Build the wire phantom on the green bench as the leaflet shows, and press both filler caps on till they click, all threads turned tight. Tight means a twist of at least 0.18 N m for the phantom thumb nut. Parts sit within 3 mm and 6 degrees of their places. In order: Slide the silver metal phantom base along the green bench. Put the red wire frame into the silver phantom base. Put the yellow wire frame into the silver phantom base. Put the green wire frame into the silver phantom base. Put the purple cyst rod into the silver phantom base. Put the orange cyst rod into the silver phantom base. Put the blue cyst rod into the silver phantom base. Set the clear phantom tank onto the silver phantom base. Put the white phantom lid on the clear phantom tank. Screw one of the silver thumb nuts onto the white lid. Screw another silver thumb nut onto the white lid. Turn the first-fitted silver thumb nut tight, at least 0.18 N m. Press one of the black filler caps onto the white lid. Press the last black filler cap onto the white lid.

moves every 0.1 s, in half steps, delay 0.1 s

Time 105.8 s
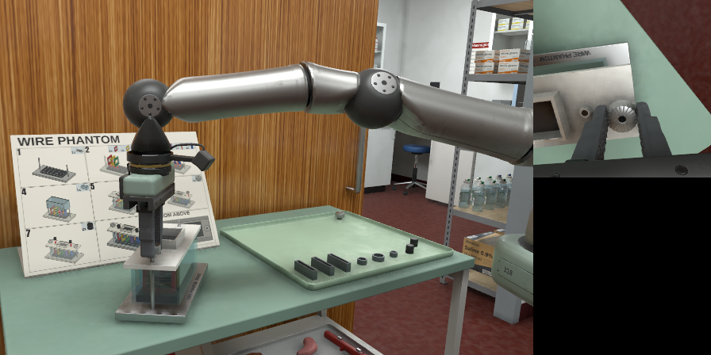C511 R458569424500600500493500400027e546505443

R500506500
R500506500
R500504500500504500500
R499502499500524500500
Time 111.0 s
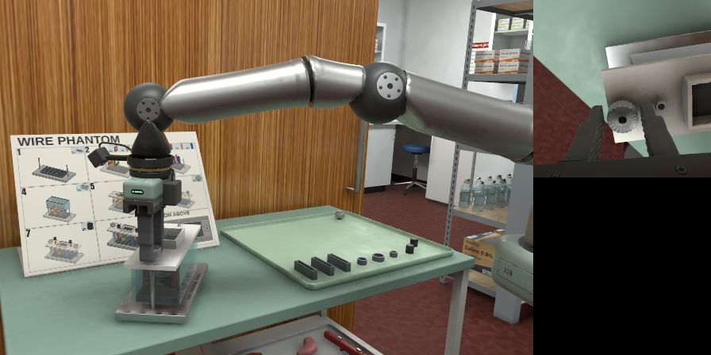C511 R458570424500600500499500600035e547502438

R500500500500396500500
R500500500500396500500
R501502499500396500500
R501500501500398500500
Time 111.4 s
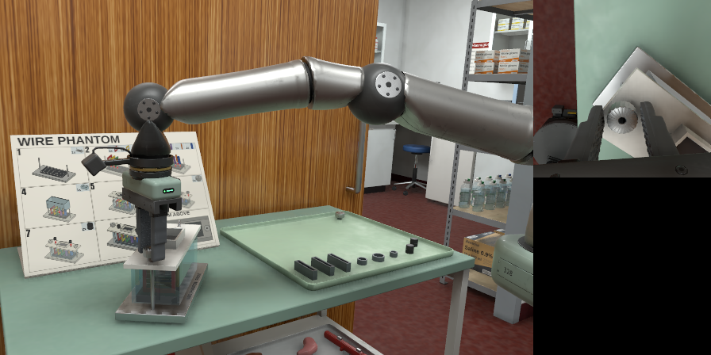C511 R458570424500600500427500568035e547503440

R499498501500398500500
R500500500500396500500
R500500500500396500500
R500500500500396500500
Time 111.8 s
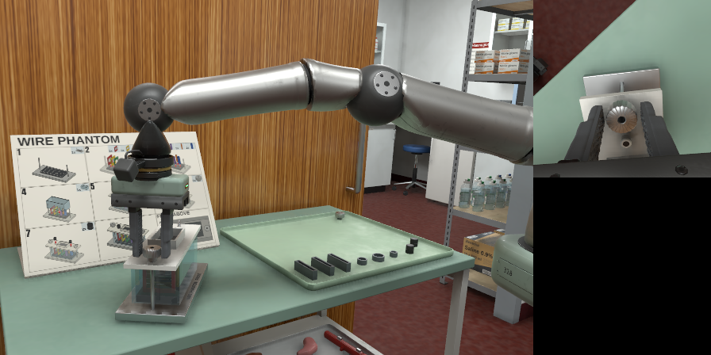C511 R458570424500600500401500485035e546504441

R499500499500396500500
R500500500500396500500
R500500500500396500500
R500502500500400500500
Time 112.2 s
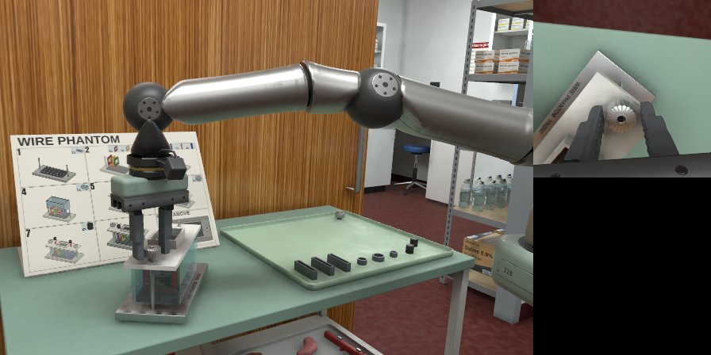C511 R458570424500600500434500425035e546505442

R500500500500418500500
R500500500500442500465e501504510
R500500500500490500500
R500500500500540500500
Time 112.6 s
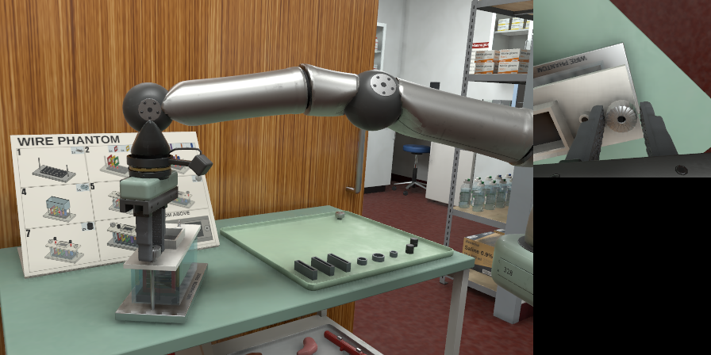C511 R458570424501600500479500402027e546506443

R499500499501576501500
R499500499500596500500
R499500499499604501500
R500500500500604500500
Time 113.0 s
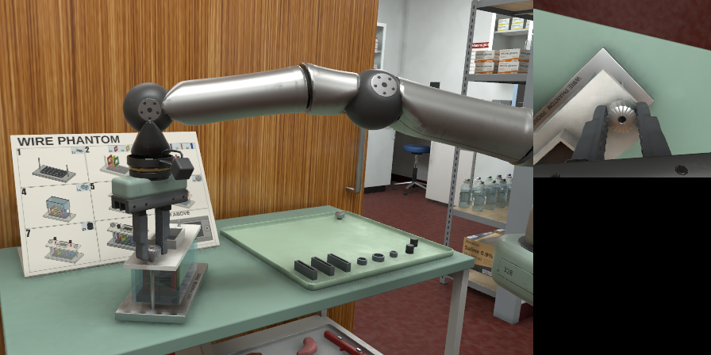C511 R458570424500600500422500438027e546504443

R499500499500604500500
R499500499500606500500
R499500499500606500500
R500500500500604500500
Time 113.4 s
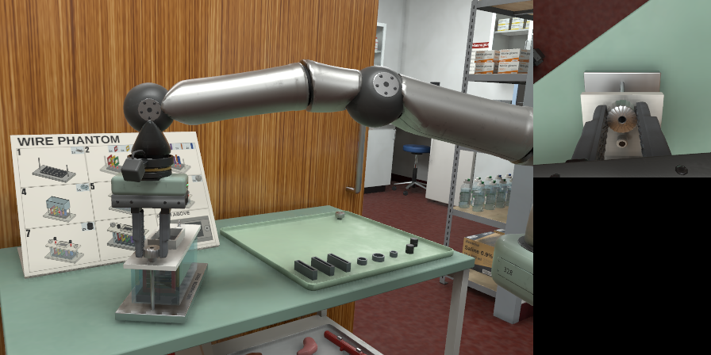C511 R458570424500600500400500504027e546504441

R500500500500604500500
R499500499500604500500
R499500499500604500500
R499500499500604500500
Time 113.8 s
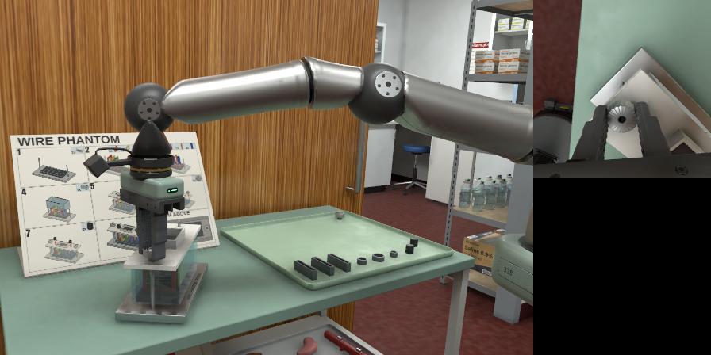C511 R458570424500600500441500581027e547503439

R500500500500604500500
R500500500500606500500
R499500499500606500500
R499500499500604500500e499504499
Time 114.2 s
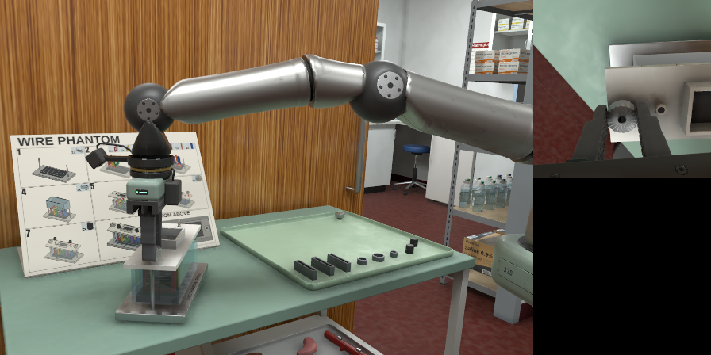C511 R458570424500600500508500600027e547502438

R499500499500604500500
R500500500500604500500
R499500499500604500500
R499500499500604500500
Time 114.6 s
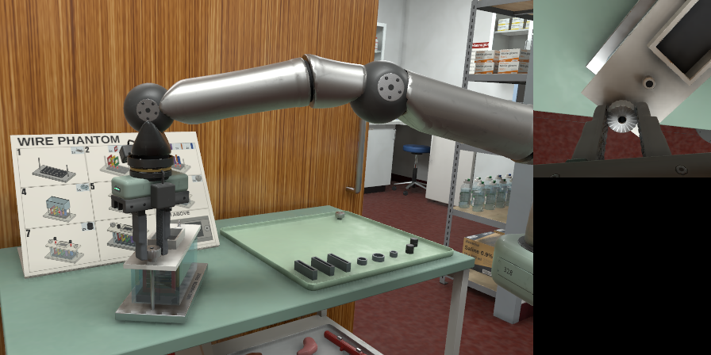C511 R458570424500600500578500563027e547502437

R499500499500604500500
R499500499500604500500
R499500499500606500500
R499500499500606500500
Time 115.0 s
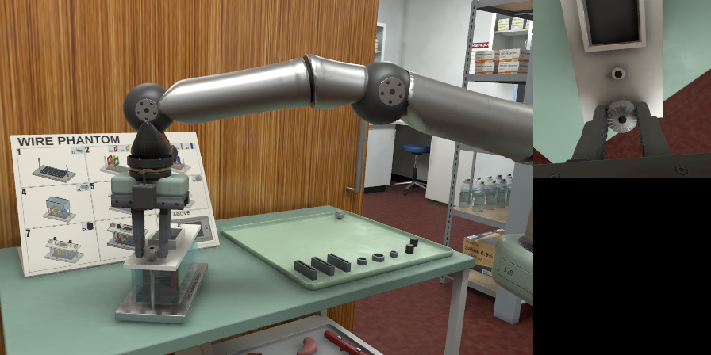C511 R458570424500600500597500477027e547502435

R499500499500604500500
R499500499500600500500
R499500499500584500500
R499500499501562501500
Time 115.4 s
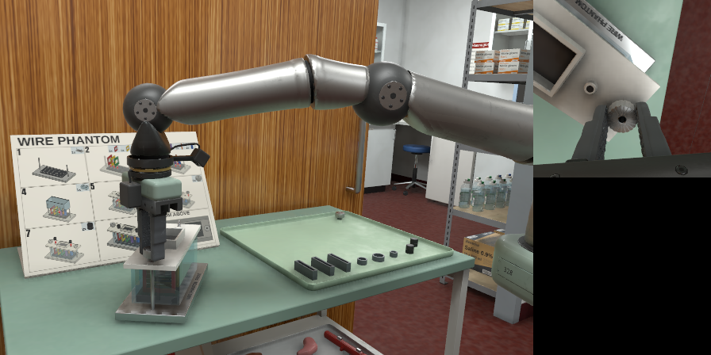C511 R458570424501600500562500421027e547503433

R499500499501534501500
hold
hold
R499500499500474500510
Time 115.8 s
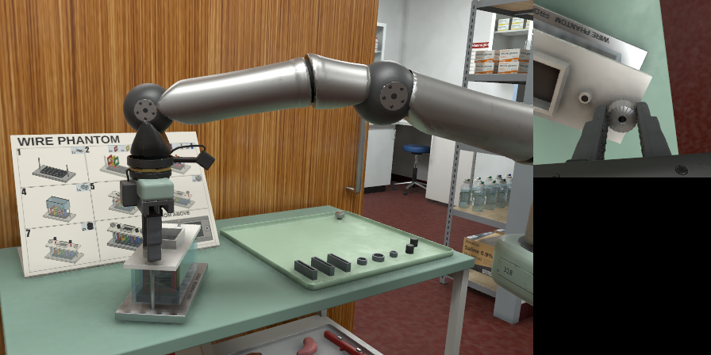C511 R458570424500600500543500410027e547502432

R499500499500446500508
R501500501500422500500
R500500503500404500500
R500500500500398500500
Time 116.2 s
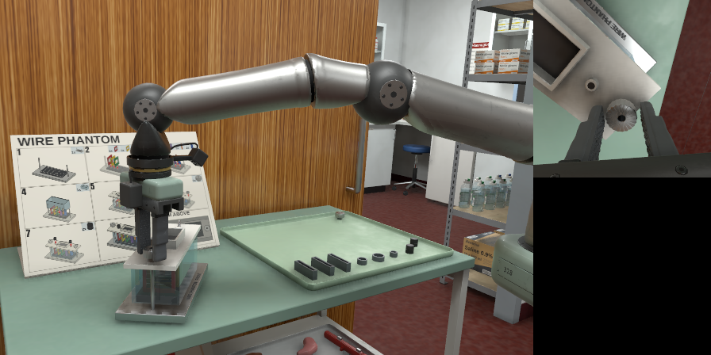C511 R458570424500600500579500439035e547502433

R500500500500396500500
R500500500500396500500
R500500500500396500500
R500500500500396500500
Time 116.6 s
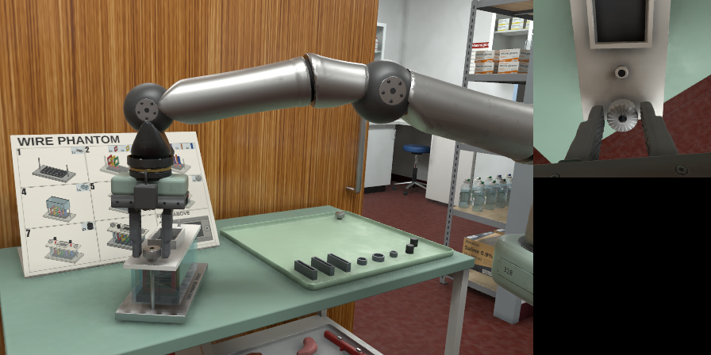C511 R458570424500600500599500515035e547502435

R500498500500396500500
R500500500500396500500
R500500500500394500500
R500500503500396500500
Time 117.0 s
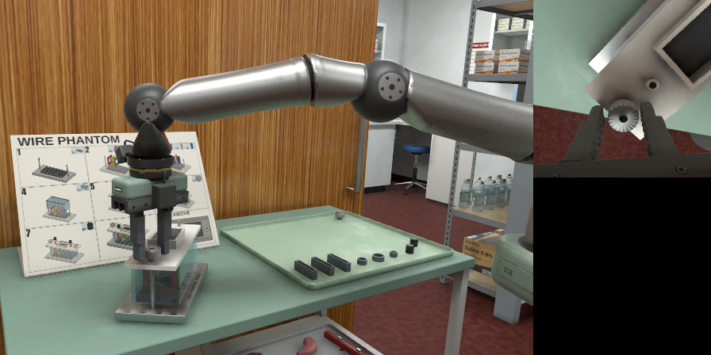C511 R458570424499600500558500582035e547502436

R500500500501396499500
R501500499501396499500
R500500500500396500500
R500500503500394500500e498506515
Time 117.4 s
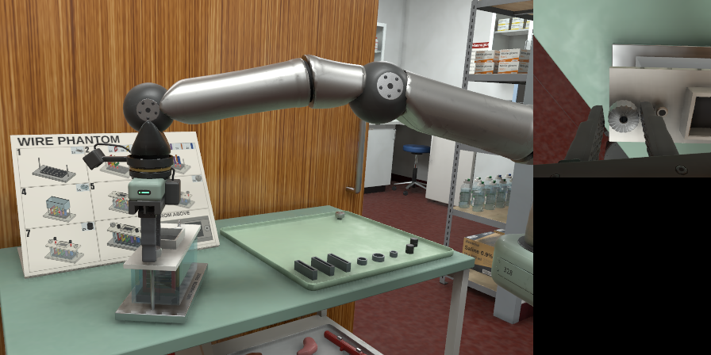C511 R458570424500600500481500598035e547502438

R500500500500396500500
R500500500500396500500
R500500500500396500500
R500502500500396500500
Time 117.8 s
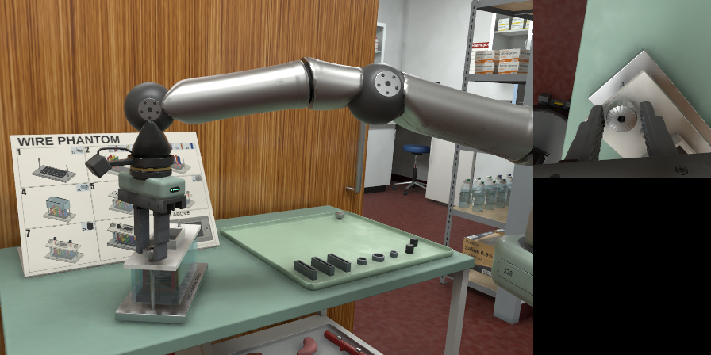C511 R458570424500600500411500545035e546503441

R499500499500396500500
R500498500500396500500
R500500500500394500500
R500500500500394500500
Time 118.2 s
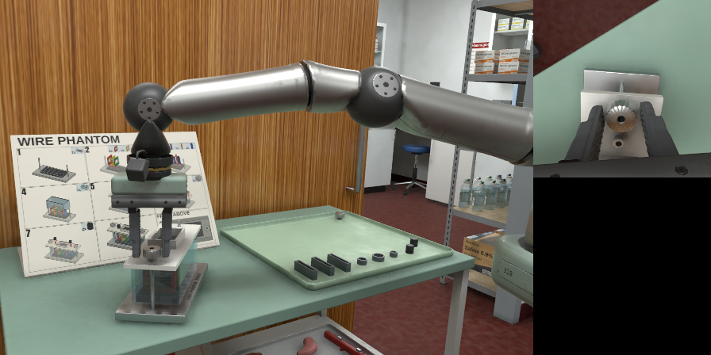C511 R458570424500600500403500476035e546504442

R500500500500396500500
R500500500500396500500
R500500500500400500500
R500500500500416500500
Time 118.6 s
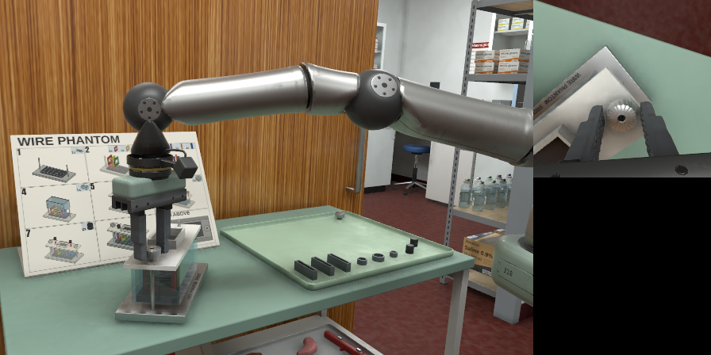C511 R458570424500600500450500413035e546505443

R500500500500442500465
R500500500500490500500
R500500500501538501500
R500500500501576501500
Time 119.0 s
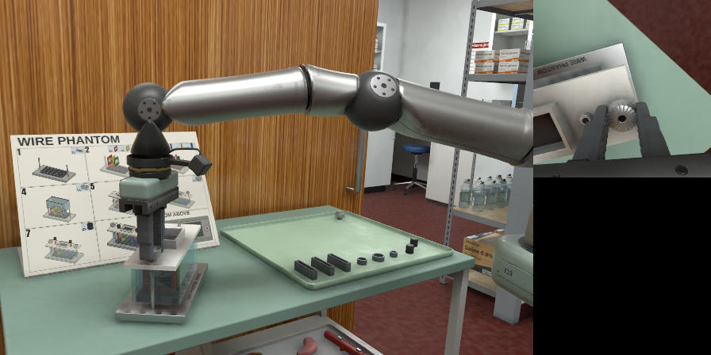C511 R458570424501600500474500403025e546506443

R500500500500596500500
R499500499500604500500
R499500499500604500500
R499500499500604500500
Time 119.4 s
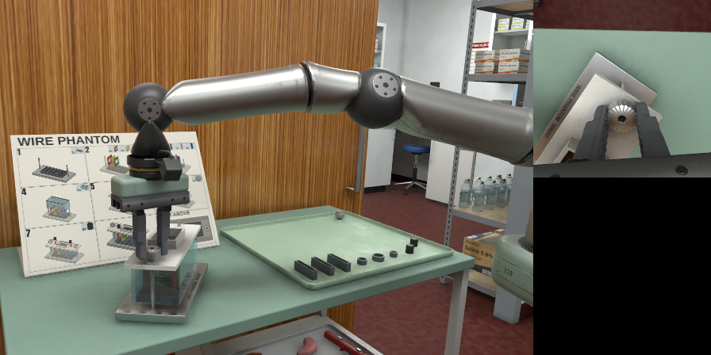C511 R458570424500600500416500445025e546505442

R500500500500606500500e500498503
R499500499500604500500
R499500499500604500500
R499500499500604500500
